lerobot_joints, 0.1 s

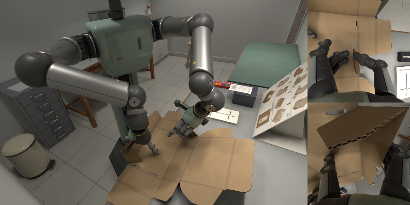R joints 101 29 -118 96 -69 27 -53, 464 -145 817, -33 11 -94, -84 -50 23, 126, tips 0 -75 146, 23 74 146, 0 74 147, -23 74 147. L joints 103 -1 -132 61 -73 63 82, 511 43 861, -54 -11 -84, -42 89 15, 8, tips 0 -5 133, 23 -73 147, 0 -31 140, -23 -34 142. Torso joints 659. Base. Camera 938 -312 1388, -72 38 -58, 51 85 -9
{"right_j1.pos": 101.2, "right_j2.pos": 29.3, "right_j3.pos": -117.9, "right_j4.pos": 96.4, "right_j5.pos": -68.7, "right_j6.pos": 27.1, "right_j7.pos": -53.3, "right_grip.pos": 100, "right_thumb_x.pos": 0.0, "right_thumb_y.pos": -74.8, "right_thumb_z.pos": 146.1, "right_index_x.pos": 23.0, "right_index_y.pos": 74.0, "right_index_z.pos": 146.2, "right_middle_x.pos": 0.0, "right_middle_y.pos": 74.1, "right_middle_z.pos": 146.7, "right_ring_x.pos": -23.0, "right_ring_y.pos": 74.2, "right_ring_z.pos": 146.9, "left_j1.pos": 103.4, "left_j2.pos": -0.6, "left_j3.pos": -131.8, "left_j4.pos": 61.1, "left_j5.pos": -72.8, "left_j6.pos": 62.8, "left_j7.pos": 82.0, "left_grip.pos": 7, "left_thumb_x.pos": 0.0, "left_thumb_y.pos": -4.9, "left_thumb_z.pos": 132.6, "left_index_x.pos": 23.0, "left_index_y.pos": -73.4, "left_index_z.pos": 146.9, "left_middle_x.pos": 0.0, "left_middle_y.pos": -30.8, "left_middle_z.pos": 140.1, "left_ring_x.pos": -23.0, "left_ring_y.pos": -33.8, "left_ring_z.pos": 141.7, "t1.pos": 658.7, "forward.pos": 0.0, "left.pos": 0.0, "turn_left.pos": 0.0}

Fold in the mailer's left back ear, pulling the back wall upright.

{"right_j1.pos": 100.8, "right_j2.pos": 28.2, "right_j3.pos": -118.3, "right_j4.pos": 95.2, "right_j5.pos": -69.2, "right_j6.pos": 28.1, "right_j7.pos": -53.9, "right_grip.pos": 100, "right_thumb_x.pos": 0.0, "right_thumb_y.pos": -72.2, "right_thumb_z.pos": 148.0, "right_index_x.pos": 23.0, "right_index_y.pos": 73.9, "right_index_z.pos": 146.3, "right_middle_x.pos": 0.0, "right_middle_y.pos": 73.7, "right_middle_z.pos": 147.5, "right_ring_x.pos": -23.0, "right_ring_y.pos": 73.9, "right_ring_z.pos": 147.3, "left_j1.pos": 103.4, "left_j2.pos": -0.7, "left_j3.pos": -131.9, "left_j4.pos": 61.0, "left_j5.pos": -72.7, "left_j6.pos": 63.0, "left_j7.pos": 81.9, "left_grip.pos": 16, "left_thumb_x.pos": 0.0, "left_thumb_y.pos": 11.1, "left_thumb_z.pos": 139.6, "left_index_x.pos": 23.0, "left_index_y.pos": -73.8, "left_index_z.pos": 146.8, "left_middle_x.pos": 0.0, "left_middle_y.pos": -30.7, "left_middle_z.pos": 140.2, "left_ring_x.pos": -23.0, "left_ring_y.pos": -33.9, "left_ring_z.pos": 141.5, "t1.pos": 658.4, "forward.pos": -0.1, "left.pos": 0.0, "turn_left.pos": 0.0}
